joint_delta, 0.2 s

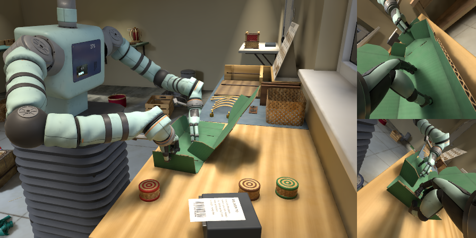R joints 46 60 -51 100 113 -59 -32, 460 -166 844, 2 10 -99, 18 98 10, 0, tips 15 29 90, 18 41 90, 5 37 61. L joints 44 36 -43 95 86 -72 -5, 478 67 814, 1 -2 -100, -31 95 -2, 75, tips 13 3 104, 18 -85 105, 4 -85 105. Torso joints 246. Base. Camera 702 -930 1279, -25 90 -35, 96 26 -2

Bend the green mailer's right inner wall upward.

R538500474511474478562500t502515492i501488492m500500497 L494494498486495507486502t503500499i500500500m499496501 B500500500
